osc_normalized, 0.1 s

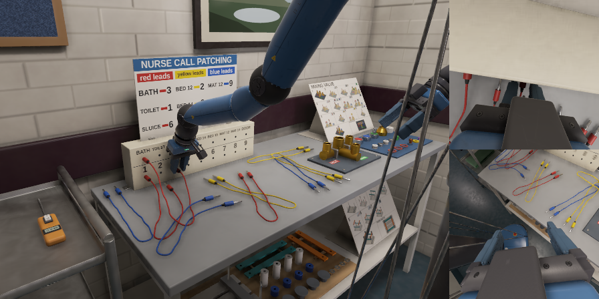R 284 33 1042, -6 68 -73, 100 9 0, 94. L 410 666 831, 28 29 -91, 72 -70 0, 26. Base. Camera -561 358 1269, 93 14 -35, 15 -99 0

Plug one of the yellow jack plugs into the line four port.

[0.000, 0.000, 0.000, 0.000, 0.000, 0.000, -1.00, -0.004, -0.002, 0.003, 0.000, 0.000, 0.000, 0.44, -0.001, -0.002, 0.000]
